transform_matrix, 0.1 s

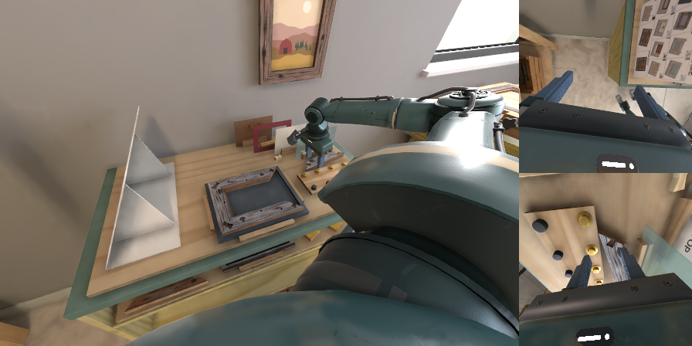R 349 -608 72, 0 -23 -97, 96 -27 6, 53. L 596 253 416, 29 -19 -94, -56 -83 -1, 110. Base. Head -45 42. Camera 88 -59 522, 52 -53 -67, -71 -71 0
right matrix: 0.277 0.961 -0.001 0.349 0.935 -0.270 -0.228 -0.608 -0.219 0.063 -0.974 0.072; gripper: 0.053
left matrix: 0.779 -0.557 0.287 0.596 -0.525 -0.831 -0.186 0.253 0.342 -0.006 -0.940 0.416; gripper: 0.110
base: 0.000 0.000 0.000
head: -0.786 0.734

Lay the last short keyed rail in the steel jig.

right matrix: 0.261 0.965 0.004 0.352 0.931 -0.251 -0.264 -0.650 -0.254 0.072 -0.965 0.071
left matrix: 0.780 -0.557 0.287 0.596 -0.525 -0.831 -0.186 0.253 0.342 -0.006 -0.940 0.416
head: -0.784 0.734
